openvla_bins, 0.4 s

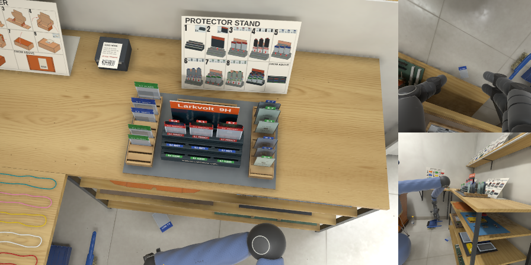R -161 553 1690, -3 16 99, -96 28 -8, 79, tips 0 -51 177, 15 50 178, -15 50 178. Base. Camera 2200, 0 -36 -93

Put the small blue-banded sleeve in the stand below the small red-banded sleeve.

128 136 197 144 112 125 134 128 128 128 128 128 128 128 128 128 128 128 128
